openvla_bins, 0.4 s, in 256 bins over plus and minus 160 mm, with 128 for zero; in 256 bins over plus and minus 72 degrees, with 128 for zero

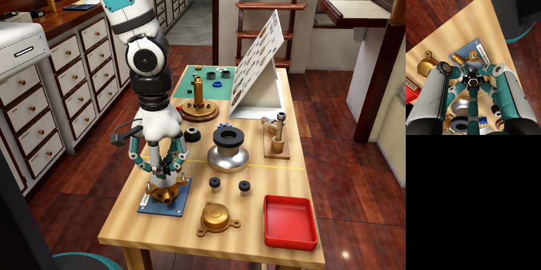R -91 64 678, 2 83 56, 5 -56 83, 30, tips 0 -29 146, 27 -9 147, 13 19 145, -10 14 146, -23 -6 145. Base. Camera 529, -2 -83 -56

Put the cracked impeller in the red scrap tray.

156 124 114 128 140 136 24 128 128 128 128 128 128 128 128 128 128 128 128 128 128 128 128 128 128
